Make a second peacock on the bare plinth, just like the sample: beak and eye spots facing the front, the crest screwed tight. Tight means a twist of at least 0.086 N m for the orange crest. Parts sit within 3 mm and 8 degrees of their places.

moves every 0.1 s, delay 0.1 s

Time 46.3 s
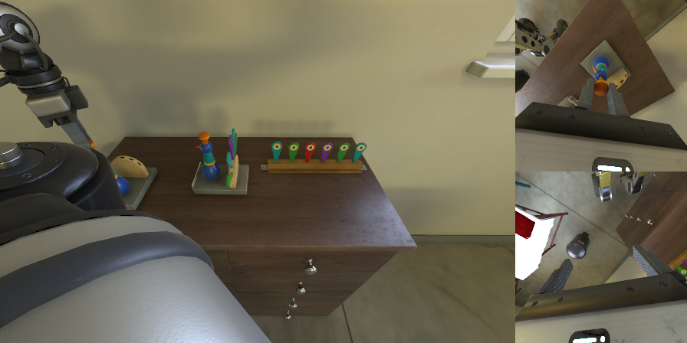C544 R577527237500600500430500571110e610505182 L407569342500600500445500584025e389521273 E545544

L500505500
L500505500
L500506500
L500505500
hold
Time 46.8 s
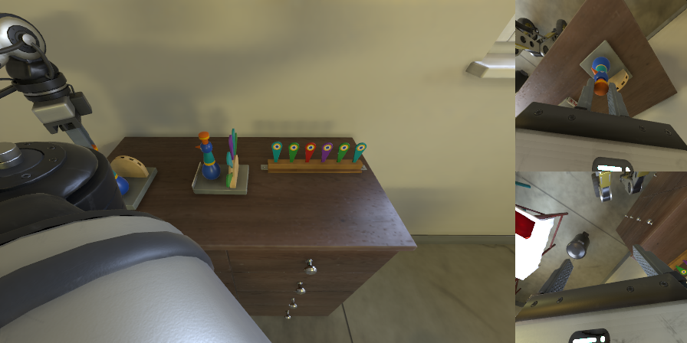C544 R577527237500600500430500571110e610505182 L407572343500600500445500584025e389521273 E545544

hold
L500501501500516500500
L500501501501533500500e499507499
L500501501501544500500
L500501501500552500500e499508501
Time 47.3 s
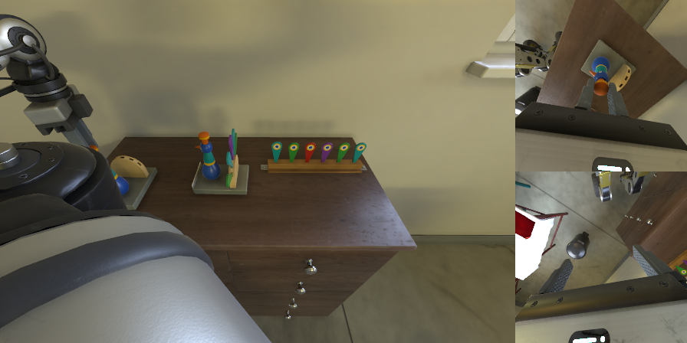C544 R577527237500600500430500571110e610505182 L407572343500600500485500599025e389523273 E545544

L500501500500555500500
L500501500500556500500
L500501500500556500500e500506502
L500501500500556500500
L500501500500556500500e499507499
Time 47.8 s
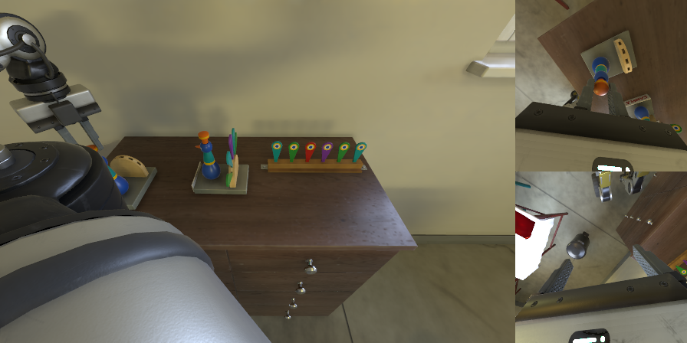C544 R577526237500600500430500571110e609505183 L407571343500600500579500561025e388525274 E545544

L500501500500556500500
L500501500500555500500e500504501
L499501500500555500500
L499501499500556500500e500505501
L499501499500556500500
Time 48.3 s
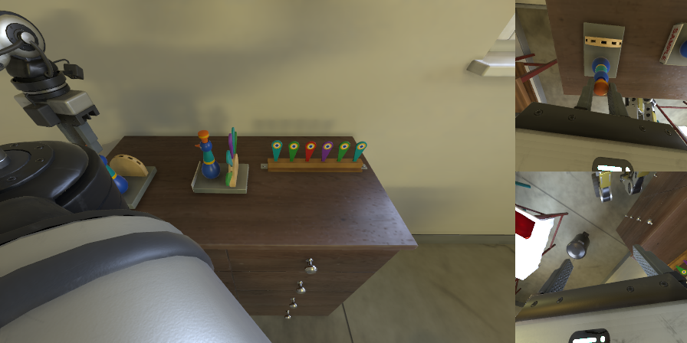C544 R577527237500600500430500571110e609505183 L407571343500600500587500450025e388528274 E545544

L499501500500555500500e500504502
L499501500500555500500
L499501500500556500500e500505502
L499501500500556500500
L498501500500555500500e500503501
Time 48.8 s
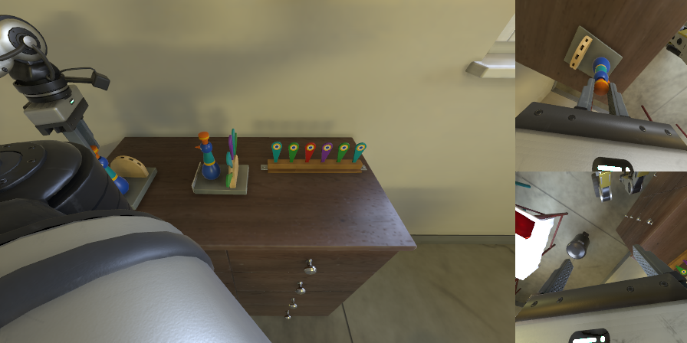C544 R577527237500600500430500571110e610506182 L407572343500600500509500400025e388531274 E545544

L498501500500555500500
L498501500500556500500e500503501
L499501500500556500500
L499501501500555500500e500492498
L499501501500554500500
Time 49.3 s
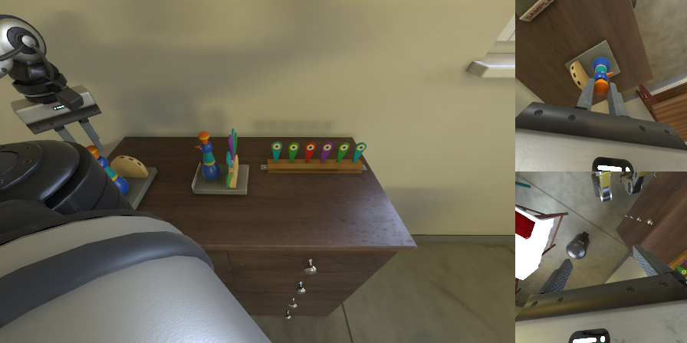C544 R577527237500600500430500571110e610505182 L407572342500600500417500444025e388530274 E545544

L499501501500547501500
L499501501500538500500
L499501501500525500500
L499501501500513500514
L499501501500505500509
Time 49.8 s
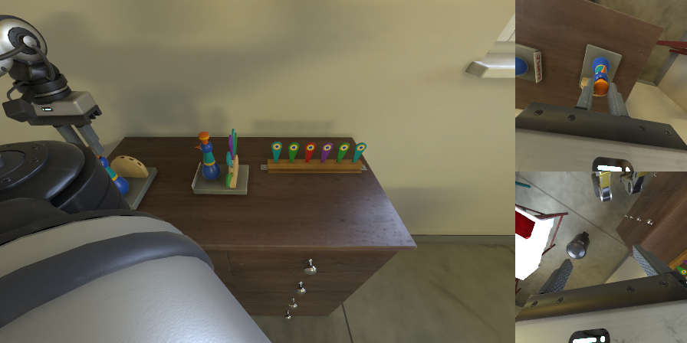C544 R577527237500600500430500571110e610505182 L407572342500600500400500503038e388529274 E545544

hold
hold
L500500500501497500500
L500500500500484500500e500503501
L500500500500469500500
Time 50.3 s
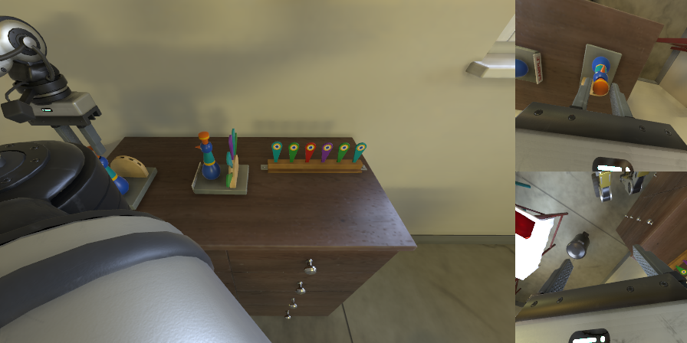C544 R577527237500600500430500571110e610505182 L407572343500600500401500486034e388529274 E545544

L500500500500456500500
L500500500500447500500e500495498
L500500500500443500500
L500500500500443500500e500498499
L500500500500443500500
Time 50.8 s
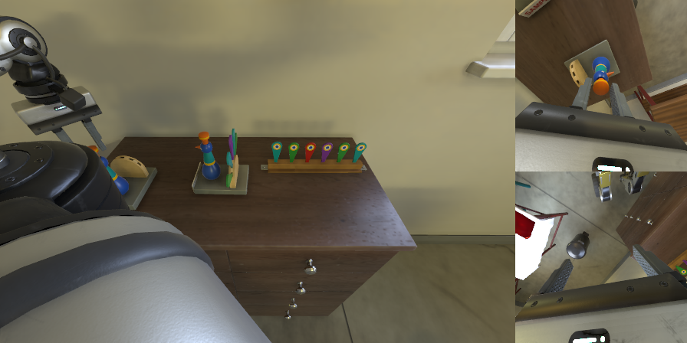C544 R577527237500600500430500571110e610505182 L407572343500600500451500413034e388527274 E545544

L500500500500443500500e500497499
L500500500500443500500
L500500500500443500500
L500500500500442500500e501494500
L500500500500442500500
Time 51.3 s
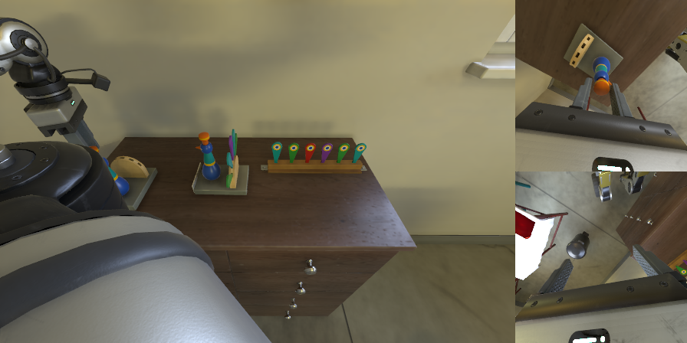C544 R577527237500600500430500571110e610506182 L407572343500600500555500417034e389524273 E545544

L500500500500443500500e500497498
L500500500500443500500
L500500500500443500500e501494501
L500500500500443500500
L500500500500443500500e501494499
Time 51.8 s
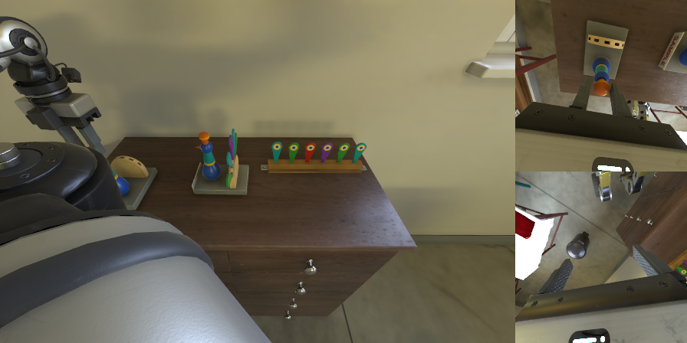C544 R577527237500600500430500571110e610505182 L407572343500600500598500522034e389521273 E545544

L500500500500443500500
L500500500500443500500e501494499
L500500500500443500500
L500500500500443500500e502491501
L500500500500443500500
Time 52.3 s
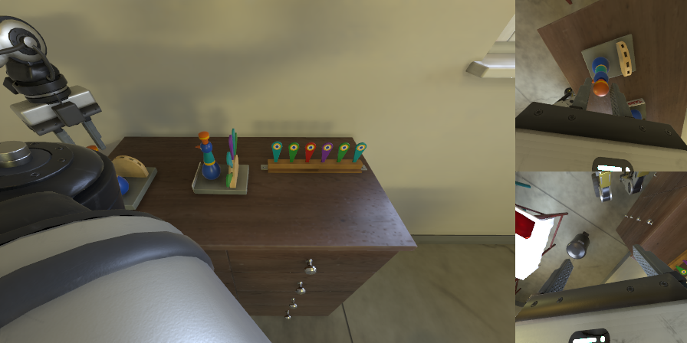C544 R577527237500600500430500571110e610505182 L407572343500600500536500593034e390516273 E545544

L500500500500443500500e502492500
L500500500500444500500
L500500500500451500500e502492500
L500500500500461500500
L500500500500475500500
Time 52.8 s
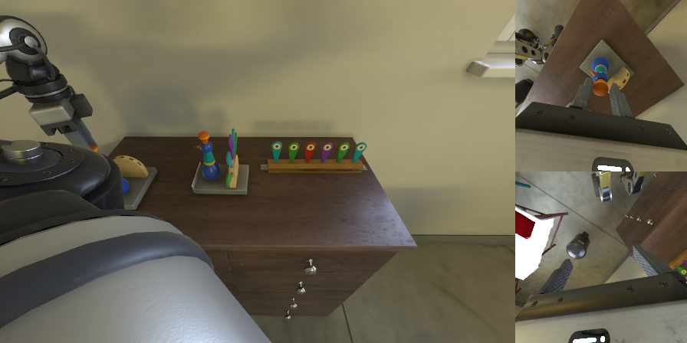C544 R577527237500600500430500571110e610505182 L407572343500600500444500583034e391512272 E545544

L500500500500487500482
L500500500500494500500
hold
hold
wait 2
L500500501500516500500e498506500
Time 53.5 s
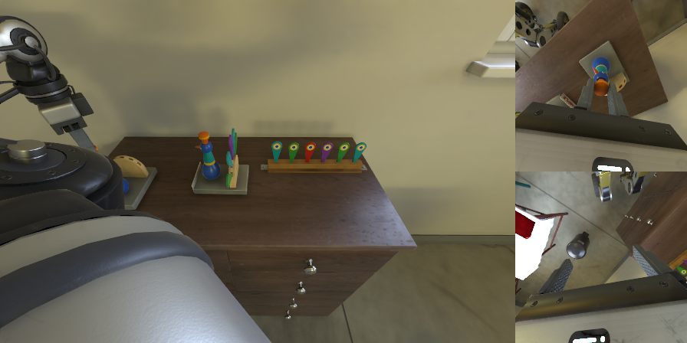C544 R577527237500600500430500571110e610505182 L407572343500600500434500575025e391511272 E545544

L500500501500533500500
L500500500500545500500
L500500500500554500500e497512500
L500500500500557500500
L500500500500557500500
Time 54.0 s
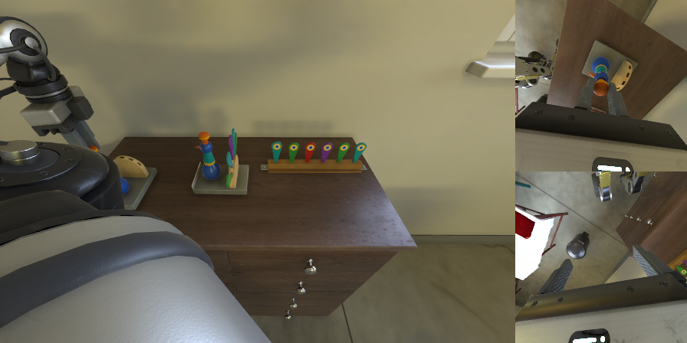C544 R577527237500600500430500571110e610505182 L407572342500600500504500600025e390516272 E545544

L500500500500557500500e498510500
L500500500500556500500
L500500500500556500500
L500500500500557500500e499508502
L500500500500557500500
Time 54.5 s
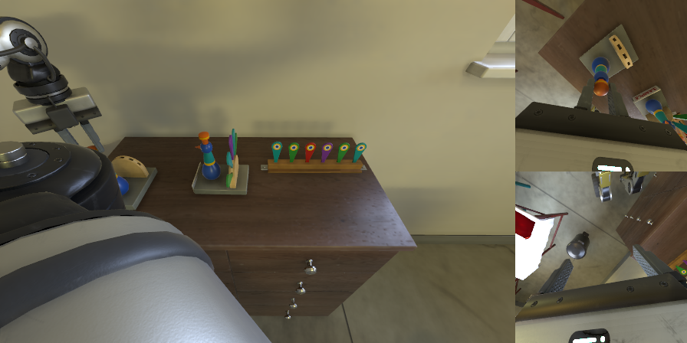C544 R577527237500600500430500571110e610505182 L407572343500600500594500533025e389520273 E545544

L500500500500557500500e499508501
L499500500500557500500
L499500500500557500500e499508501
L499500500500557500500
L499500500500557500500
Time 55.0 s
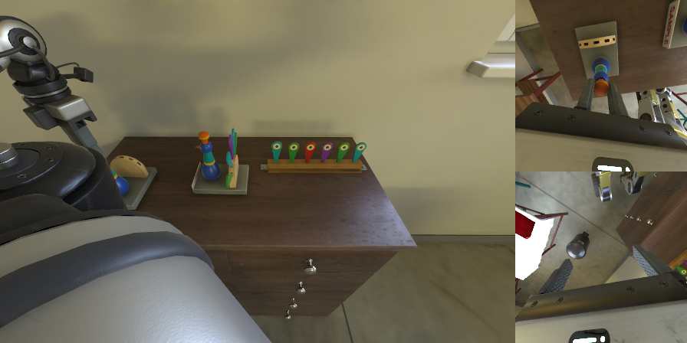C544 R577527237500600500430500571110e610505182 L407572343500600500580500440025e388524273 E545544

L499500500500557500500e499507500
L499500500500557500500
L499500500500556500500
L499500500500556500500e500504502
L499500500500557500500
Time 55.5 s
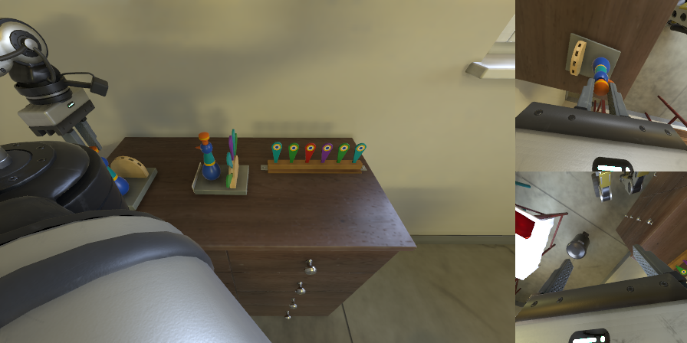C544 R577528237500600500430500571110e610506182 L407573343500600500483500401025e388527274 E545544

L499500500500557500500e500505502
L499500501500557500500
L500500501500556500500e500504502
L500500501501548500500
L500500501501539500500
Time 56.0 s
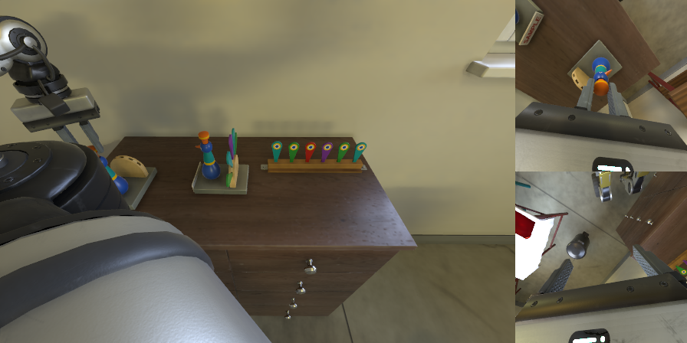C544 R577527237500600500430500571110e610505183 L407572342500600499403500475025e388528274 E545544

L500500501501526500500
L500500501500513500514e500502502
L500500501500505500509
hold
hold
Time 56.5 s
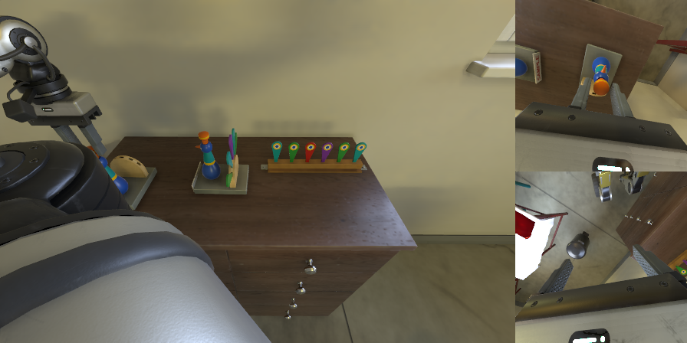C544 R577527237500600500430500571110e610505182 L407572343500600500400500500034e388529274 E545544

L500500500500497500500
L500500500500484500500
L500500500500469500500e500499500
L500500500500456500500
L500500500500447500500e500498499
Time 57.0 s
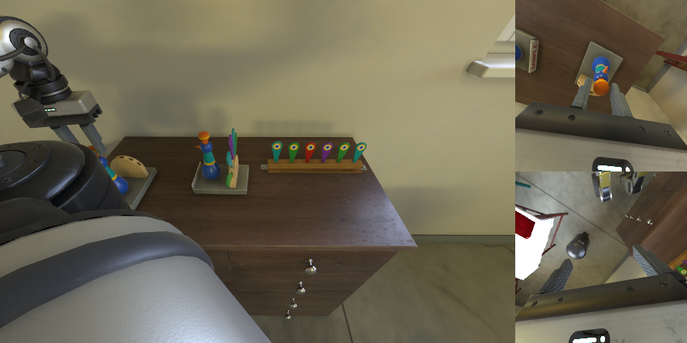C544 R577527237500600500430500571110e610505182 L407573343500600500405500467034e388529274 E545544

L500500500500443500500
L500500500500443500500e500496498
L500500500500443500500
L500500500500442500500e500498499
L500499500500442500500
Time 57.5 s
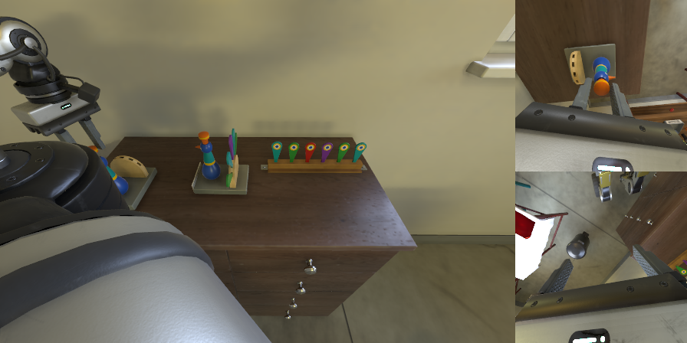C544 R577527237500600500430500571110e610505182 L407573343500600500485500401034e388526274 E545544

L500500500500443500500
L500500500500443501500e500496498
L500500500500443500500
L500500500500443500500
L500500500500443500500e501493500
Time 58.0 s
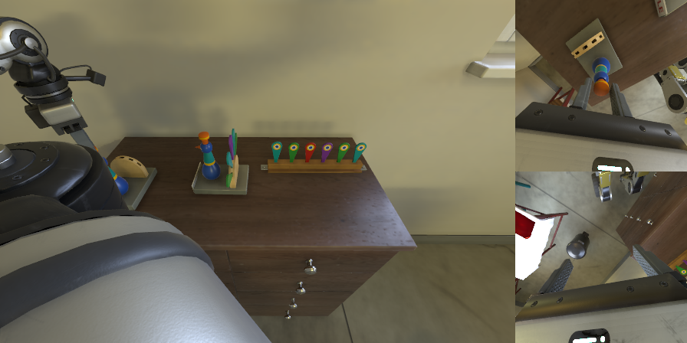C544 R577527237500600500430500571110e610505182 L407573343500600500581500442034e389523273 E545544

L501500500500443500500
L500500500500442500500e501494500
L500500500500443500500
L500500500500443500500e501494499
L500500500500443500500
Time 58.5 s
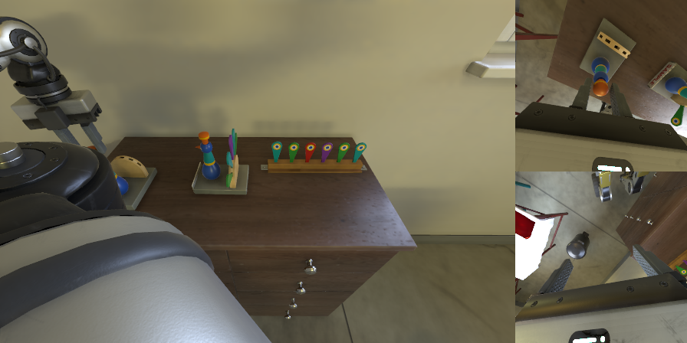C544 R577527237500600500430500571110e610506182 L407572343500600500589500546034e389519273 E545544

L500500500500443500500e501494500
L500500499500442500500
L500500500500442500500e502492500
L500500500499443500500
L500500500500444500500e502492501
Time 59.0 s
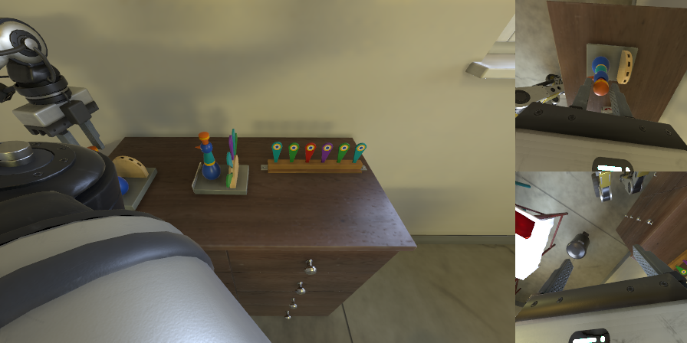C544 R577527237500600500430500571110e610505182 L407572343500600500499500600034e390514273 E545544

L500500500500451500500
L500500500500461500500
L500500500500475500500
L500500500500487500482
L500500500500494500500
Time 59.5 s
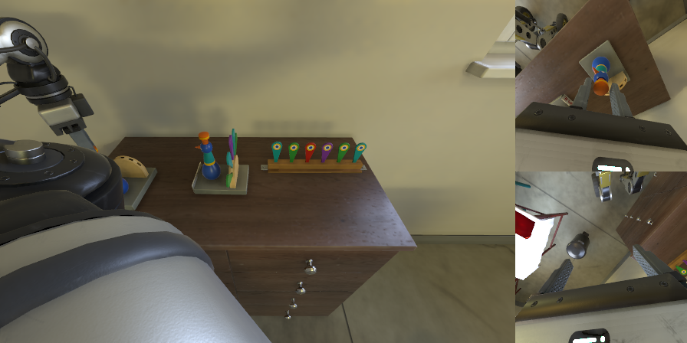C544 R577527237500600500430500571110e610505182 L407573343500600500433500574034e391511272 E545544

hold
hold
hold
hold
L500500500500516500500e498507500
L500500500500534500500
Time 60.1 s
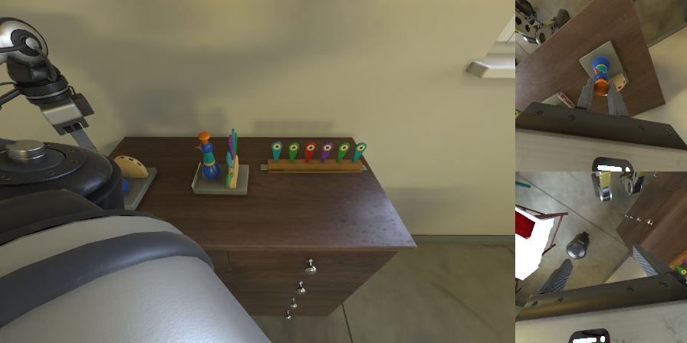C544 R577527237500600500430500571110e610505182 L407573343500600500438500579025e391512272 E545544

L500500500500546500500
L500500500500553500500e498509500
L500500500500556500500
L500500500500557500500e498510501
L500500501500557500500
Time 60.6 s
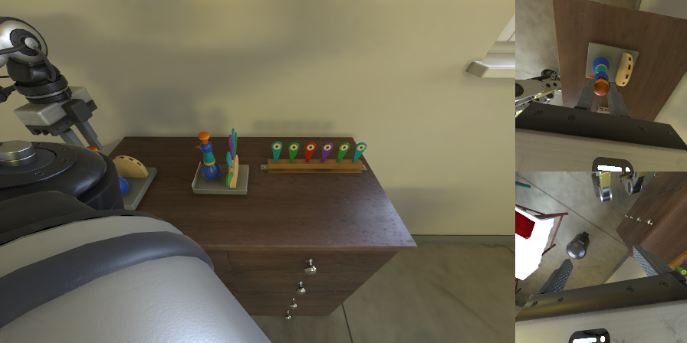C544 R577527237500600500430500571110e610505182 L407573342500600500532500595025e390517272 E545544

L500500501500557500500e498510501
L500500501500558500500
L500500501500558500500e499507502
L500500501500557500500
L500500501500557500500e499508502
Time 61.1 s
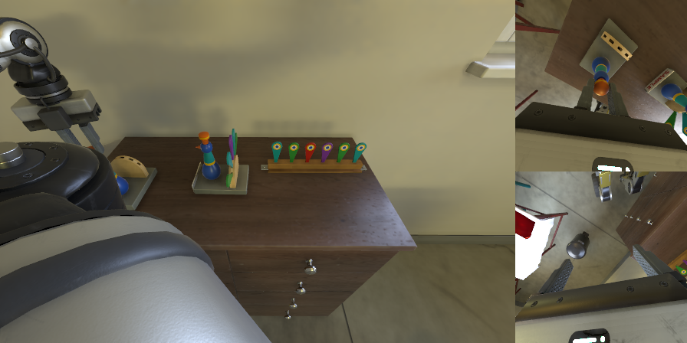C544 R577527237500600500430500571110e610505182 L407573342500600500599500514025e389521273 E545544

L500500501500557500500
L500500501500557500500e499507501
L500500501500558500500
L500500501500558499500e499508500
L501500501500557499500
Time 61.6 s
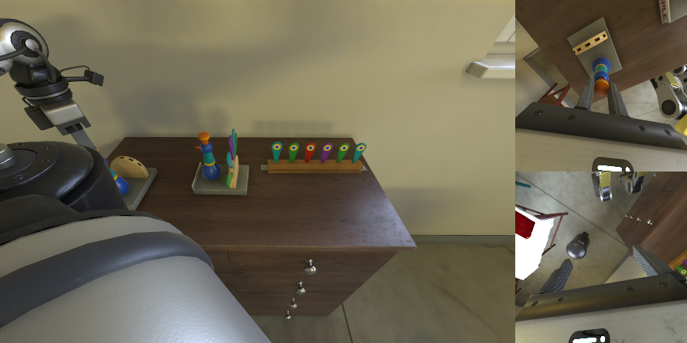C544 R577527237500600500430500571110e610506182 L407573342500600500557500418025e388525273 E545544

L501500501500557500500
L501500501500558500500e500504502
L501500501500558500500
L501500501500557499500e500505502
L501500500500557499500
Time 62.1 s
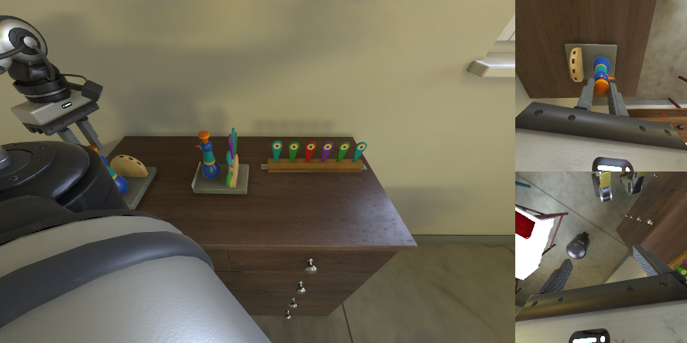C544 R577526237500600500430500571110e610505183 L407572343500600500453500412025e388526274 E545544

L501500500500557500500e499507500
L501500500500556500500
L500500500500549500500
L500500500500539500500e500504500
L500500500500526500500
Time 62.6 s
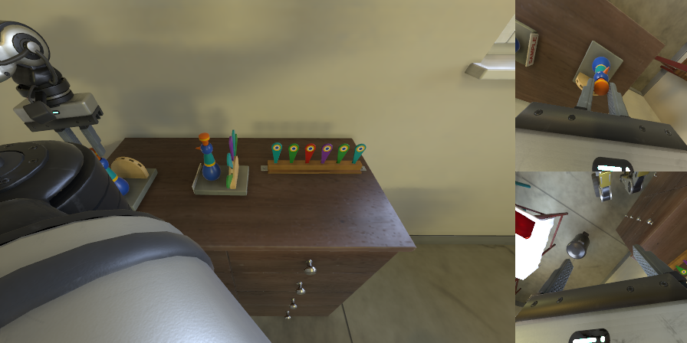C544 R577528237500600500430500571110e610506182 L407573343500600500401500488025e388530274 E545544

L500500500500514500514
L500500500500505500509
L500500500500498500500
L500500500500484500500
L500500500500469500500
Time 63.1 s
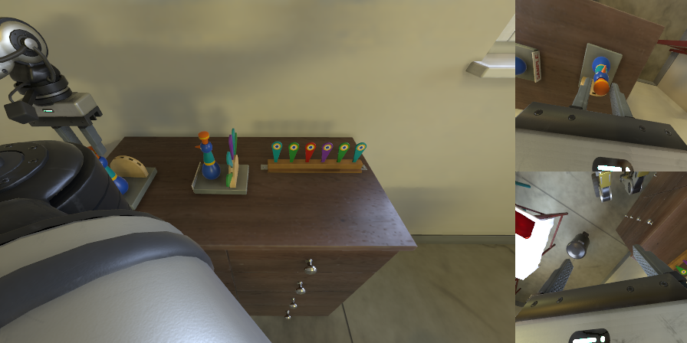C544 R577527237500600500430500571110e610505182 L407573343500600500401500490034e388529274 E545544

L500500500500456500500e500498500
L500500500500447500500
L500500500500443500500e500498500
L500500500500442500500
L500500500500443500500e500497499
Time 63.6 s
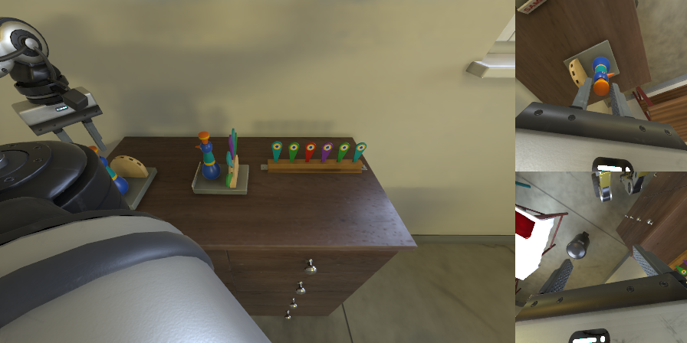C544 R577527237500600500430500571110e610505182 L407573343500600500464500407034e388527274 E545544

L500500500500443500500
L500500500500442500500e500497499
L500500500501442500500
L500500500501443500500
L500500500500443500500e500497498
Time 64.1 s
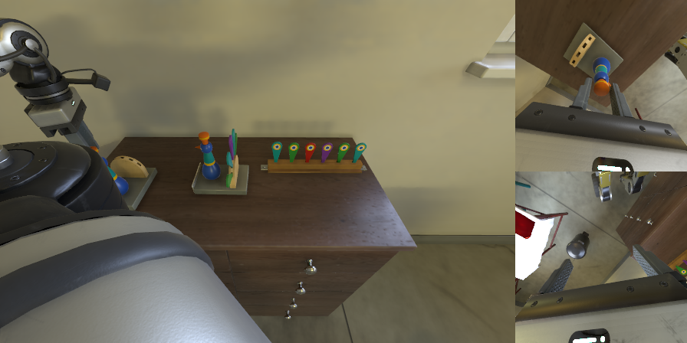C544 R577527237500600500430500571110e610506182 L407573343500600500558500419034e388524273 E545544

L500500500500443500500
L500500500500443500500
L500500500500443500500e501494501
L500500500500443500500
L500500500500443500500e501495501
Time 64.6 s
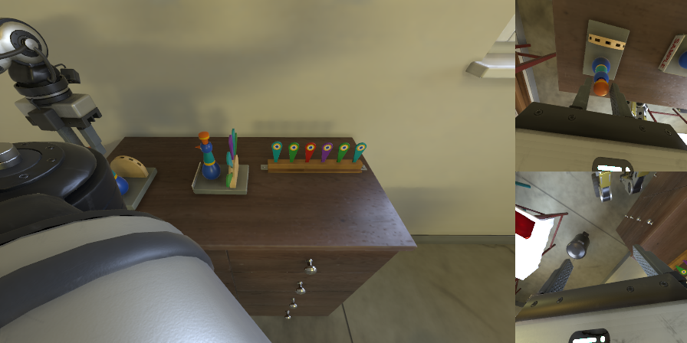C544 R577527237500600500430500571110e610505182 L407573343500600500599500514034e389521273 E545544

L500500500500443500500
L500500500500442500500e501493500
L500500500500442500500
L500500500500443500500e502491500
L500500500500443500500
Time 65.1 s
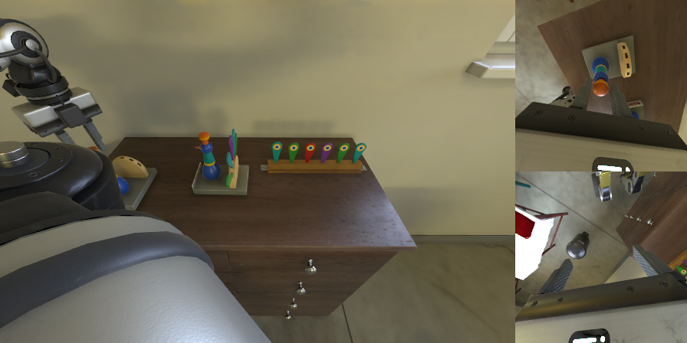C544 R577527237500600500430500571110e610506182 L407573343500600500532500595034e390517273 E545544

L500500500500443500500e502492501
L500500500500444500500
L500500500500451500500e501495500
L500500500500461500500
L500500500500475500500
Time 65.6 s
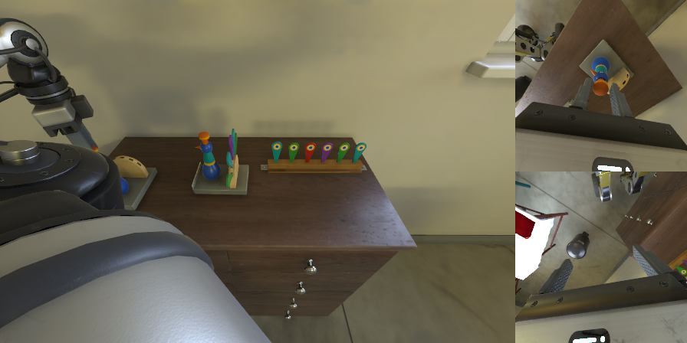C544 R577527237500600500430500571110e610505182 L407573343500600500440500580034e390513272 E545544

L500500500500487500482
L500500500500494500500
hold
hold
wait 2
L500500500500516500500
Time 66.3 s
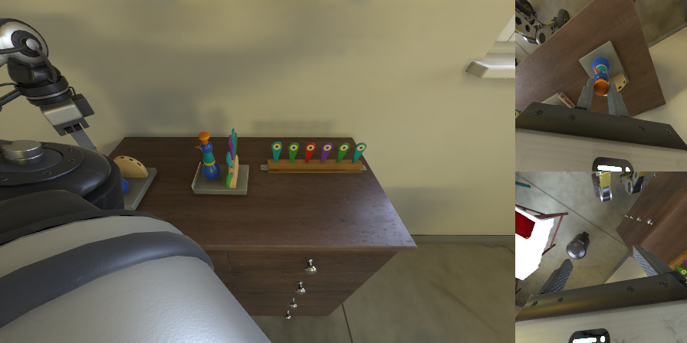C544 R577527237500600500430500571110e610506182 L407573343500600500431500572025e391512273 E545544

L500500500500534500500e498508500
L500500500500546500500
L500500501500553500500
L499500501500556500500e498510501
L499500501500557500500
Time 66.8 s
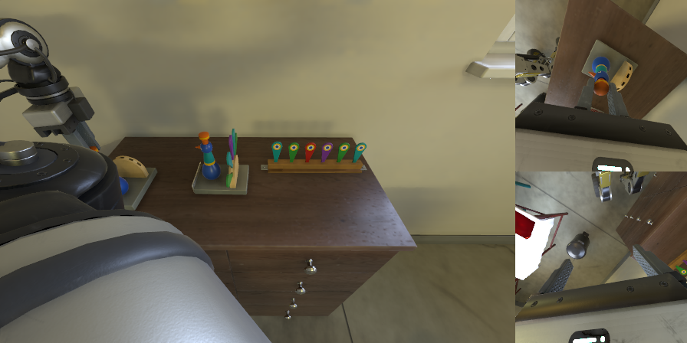C544 R577527237500600500430500571110e610506182 L407573343500600500500500600025e390517273 E545544

L499500501500557500500e498510500
L500500501500557500500
L500500501500558500500
L500500501500558500500e498509500
L500500501500557500500
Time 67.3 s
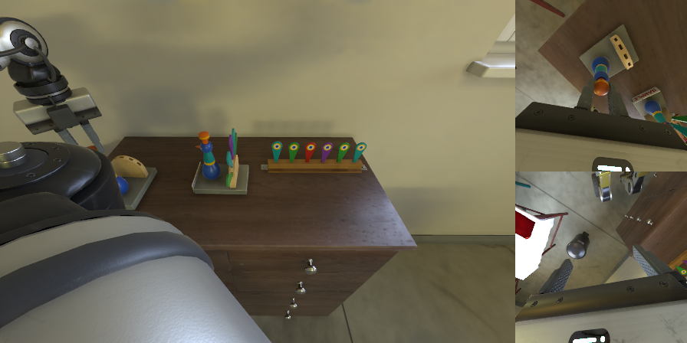C544 R577527237500600500430500571110e610505182 L407573342500600500589500545025e389521273 E545544

L500500501500557500500e499507501
L500500501501558500500
L500500501501558500500e500507502
L500500501500557500500
L501500501500557500500e499508501
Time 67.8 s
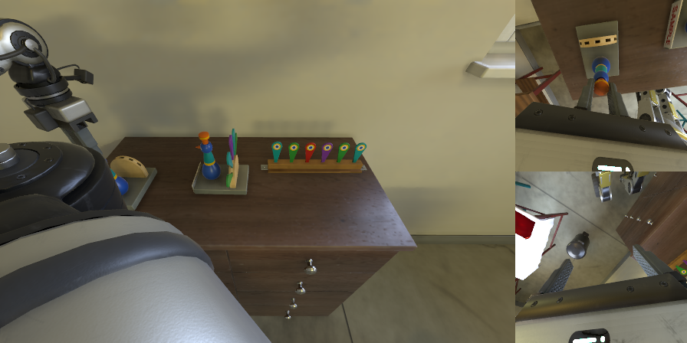C544 R577527237500600500430500571110e610505183 L407572342500600500581500441025e389524273 E545544

L501500501500558499500
L501500501500558499500
L501500501500557499500e500504502
L501500501500557500500
L501500501500557500500e500505503
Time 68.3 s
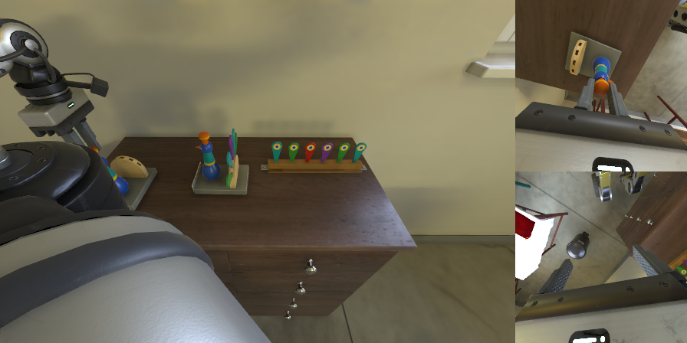C544 R577527237500600500430500571110e610505182 L407573342500600500484500401025e388526273 E545544

L501500501500558500500
L501500501500558500500e500505502
L501500501500556500500
L501500500500549500500
L500500500500539500500e500503502
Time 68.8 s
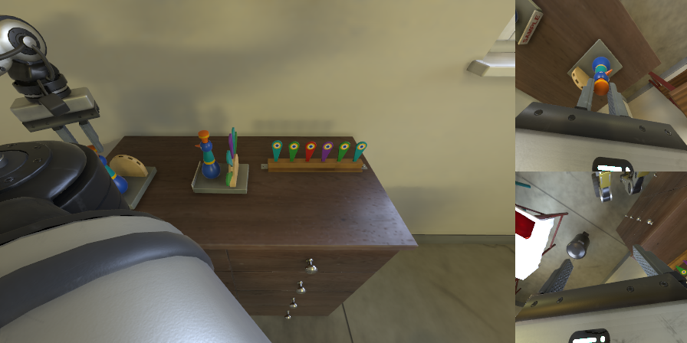C544 R577526237500600500430500571110e610505183 L407572343500600500406500467025e388528274 E545544

L500500500500525500500
L500500500500514500514
L500500500500506500509
hold
L500500500
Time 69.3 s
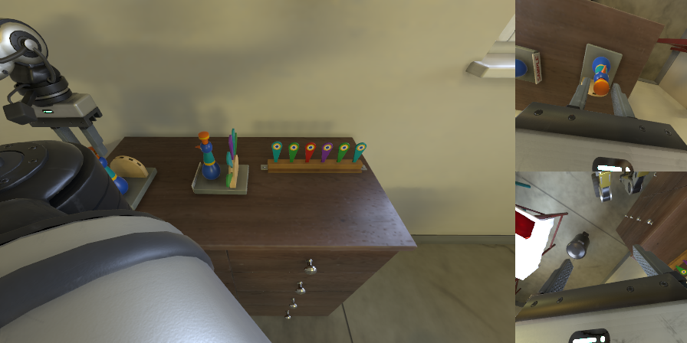C544 R577527237500600500430500571110e610505182 L407573343500600500400500501034e388530274 E545544

L500500500500497500500
L500500500500484500500
L500500500500469500500e500499500
L500500500500455500500
L500500500500447500500e500498500
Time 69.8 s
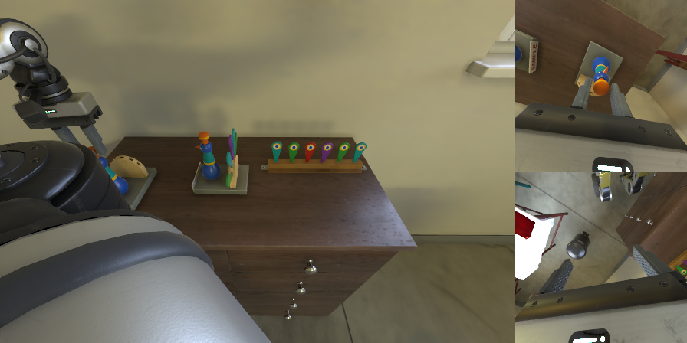C544 R577527237500600500430500571110e610505182 L407573343500600500405500468034e388529274 E545544

L500500500500444500500
L500500500500443500500e500498500
L500500500500442500500
L500500500500442500500
L500500500500443500500e500497499
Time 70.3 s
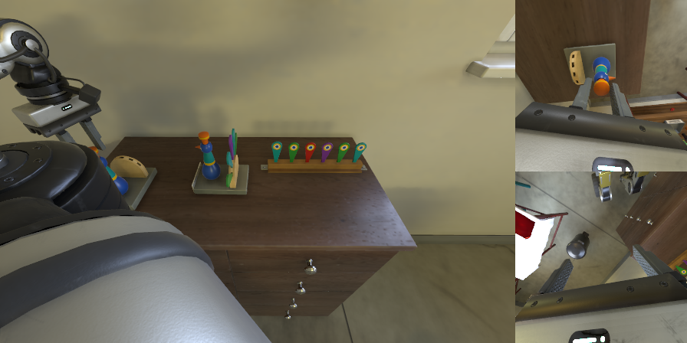C544 R577527237500600500430500571110e610505182 L407573343500600500484500401034e388526274 E545544

L500500500500443500500
L500500500500443500500
L500500500500443500500e500497498
L500500500501443500500
L500500500500443500500
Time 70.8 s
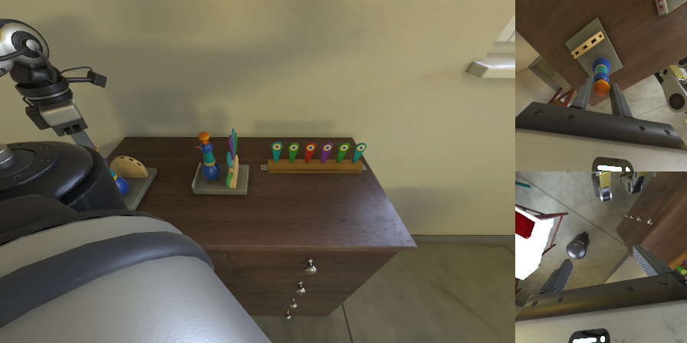C544 R577527237500600500430500571110e610506182 L407573343500600500581500441034e388524273 E545544

L500500500500443500500e501493500
L500500500500442500500
L500500500500442500500e501495500
L500500500500443500500
L500500500500443500500e501494500
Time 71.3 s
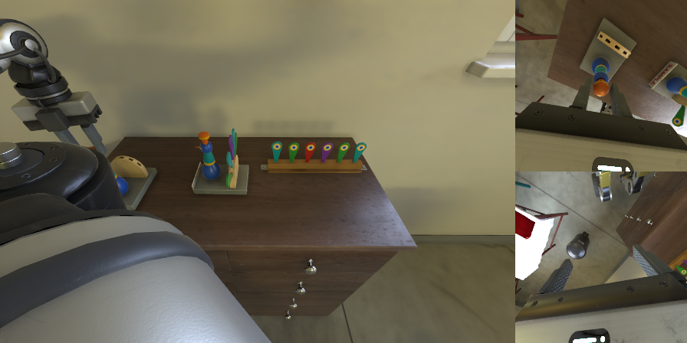C544 R577527237500600500430500571110e610505182 L407573343500600500589500546034e389520273 E545544

L500499500500443500500
L500500500500443500500e501494500
L500500500500443500500
L500500500500443500500e502492501
L500500500499444500500
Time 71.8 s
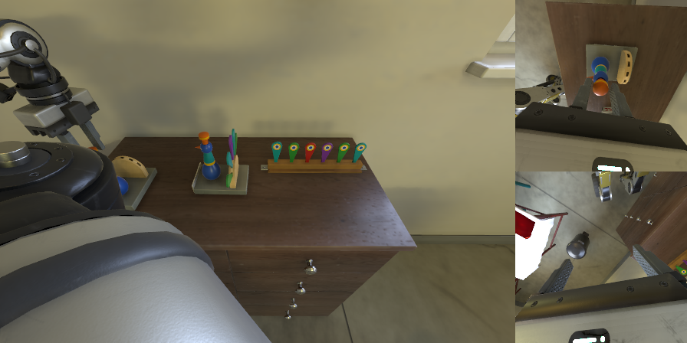C544 R577527237500600500430500571110e610506182 L407573343500600500500500600034e390516272 E545544

L500500500500451500500
L500500500500461500500e501495500
L500500500500475500500
L500500500500487500482
L500500500500494500500
